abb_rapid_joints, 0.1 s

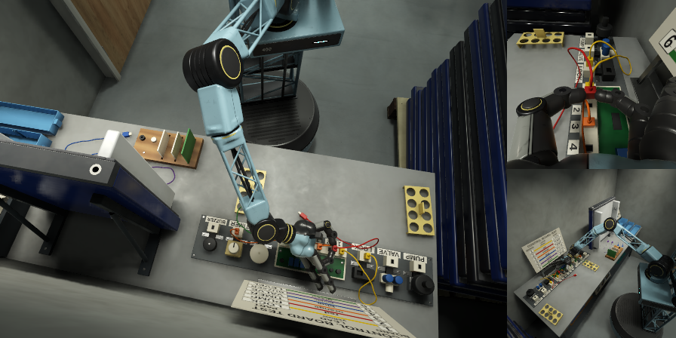R joints 34 69 34 79 45 44 -34, 908 45 95, 32 81 -49, 93 -37 -1, 13, tips 0 -21 158, 30 125 157, 0 15 160, -30 125 157. Torso joints 466. Base. Camera 993 -209 1140, -36 3 -93, 15 99 -3
MoveAbsJ [33.5,69.0,33.6,79.1,44.9,44.0,-33.9], vmax, fine, tool0;
g_MoveTo 12.7;
Set_thumb [0.0,-20.8,158.0];
Set_index [30.3,125.3,156.5];
Set_middle [0.0,15.2,159.9];
Set_ring [-30.3,124.8,156.9];
Set_torso [465.9];
Set_base [0.0,0.0,0.0];

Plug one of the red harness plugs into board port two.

MoveAbsJ [33.5,69.1,33.6,79.1,44.9,43.9,-34.0], vmax, fine, tool0;
g_MoveTo 0.0;
Set_thumb [0.0,-1.5,146.5];
Set_index [30.3,126.4,156.2];
Set_middle [0.0,-14.8,139.6];
Set_ring [-30.3,126.6,155.9];
